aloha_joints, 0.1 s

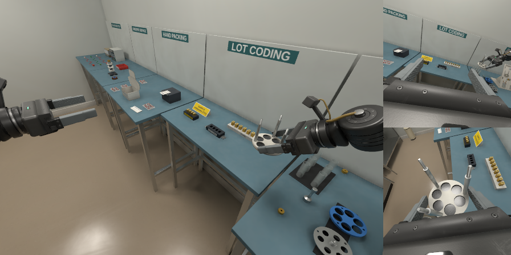R joints 106 61 -92 127 -47 -3 -70, 527 -204 258, 49 59 -64, 77 -63 0, 95. L joints 18 66 21 131 -49 5 -82, 494 332 375, 73 -68 -7, -68 -73 4, 110. Torso joints 753. Base. Camera 138 8 584, 80 7 -59, 9 -100 0
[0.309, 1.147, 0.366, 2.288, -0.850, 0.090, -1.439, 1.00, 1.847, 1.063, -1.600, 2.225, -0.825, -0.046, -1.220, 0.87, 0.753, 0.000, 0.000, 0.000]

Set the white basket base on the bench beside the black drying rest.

[0.304, 1.146, 0.371, 2.290, -0.851, 0.089, -1.439, 1.00, 1.848, 1.064, -1.599, 2.227, -0.825, -0.046, -1.219, 0.78, 0.753, 0.000, 0.000, -0.130]
